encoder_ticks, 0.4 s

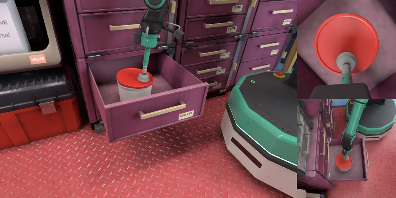R joints 29 80 1 60 -1 32 6, 566 -286 103, 11 -7 -99, -58 -82 -1, 0. Torso joints 347. Camera 796 279 440, -33 -75 -57, -92 40 2
2382,2958,2055,2725,2042,2418,2121,0,347

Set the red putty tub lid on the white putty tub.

2380,3061,2002,2584,2046,2559,2119,0,347
